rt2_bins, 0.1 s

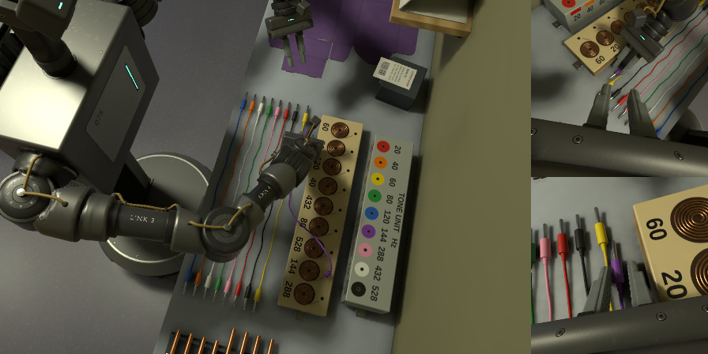R 546 186 17, 2 68 -74, 100 -2 1, 22. L 477 301 211, 39 -55 -74, -82 -57 0, 22. Base. Camera 572 -389 1138, -9 35 -93, 97 26 0

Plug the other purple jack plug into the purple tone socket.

0 128 128 128 128 128 128 204 128 128 128 128 128 128 203 128 128 128
